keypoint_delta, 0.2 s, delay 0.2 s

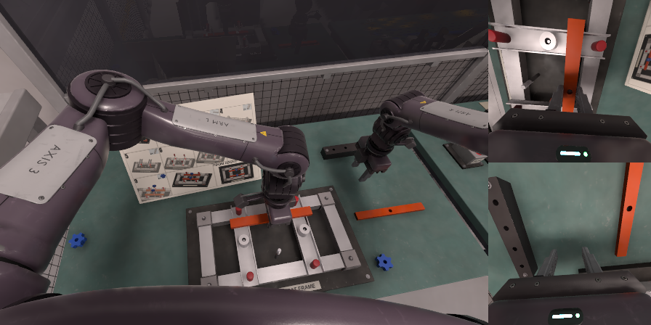R 383 670 418, 0 100 0, 14 0 -99, 48. L 74 622 242, 0 100 0, -17 0 99, 24. Base. Head 3 56. Camera 713, 0 83 56, 100 0 0

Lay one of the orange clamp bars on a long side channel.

R500500500500500500500500500 L500508500505501477497501524 B500500500
